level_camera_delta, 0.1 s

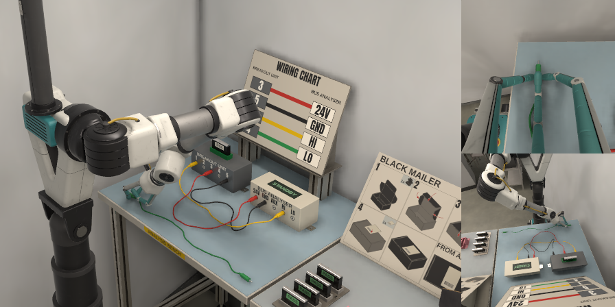R -306 1266 1921, -47 72 51, 88 35 32, 23, tips 0 -15 199, 13 8 200, 20 -11 176. Camera 2122, 1 49 87, 100 -1 0

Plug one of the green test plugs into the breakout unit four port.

R500500500500500500499i500499500m500500501
